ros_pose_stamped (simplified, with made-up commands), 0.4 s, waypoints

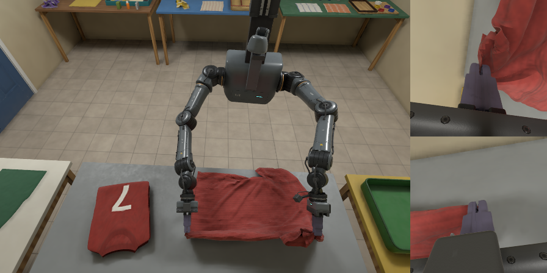R 891 -251 897, 91 13 -40, 14 -99 1, 2. L 864 278 996, 81 6 -58, -58 -4 -81, 3. Base. Camera 1213 -123 1937, -64 -9 -76, -13 99 0
right_pose: {position: {x: 0.8911, y: -0.2511, z: 0.8967}, orientation: {x: -0.836, y: -0.061, z: -0.545, w: 0.035}}
right_gripper: {position: 0.0020}
left_pose: {position: {x: 0.8638, y: 0.2784, z: 0.9958}, orientation: {x: -0.651, y: 0.607, z: -0.310, w: 0.335}}
left_gripper: {position: 0.0026}
base: {forward: 0.0000, left: 0.0000, turn_left: 0.000}

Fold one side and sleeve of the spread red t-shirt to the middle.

right_pose: {position: {x: 0.8654, y: -0.2534, z: 0.8859}, orientation: {x: -0.853, y: -0.063, z: -0.518, w: 0.034}}
right_gripper: {position: 0.0017}
left_pose: {position: {x: 0.8187, y: 0.2758, z: 0.9732}, orientation: {x: -0.655, y: 0.608, z: -0.306, w: 0.327}}
left_gripper: {position: 0.0013}
base: {forward: 0.0000, left: 0.0000, turn_left: 0.001}
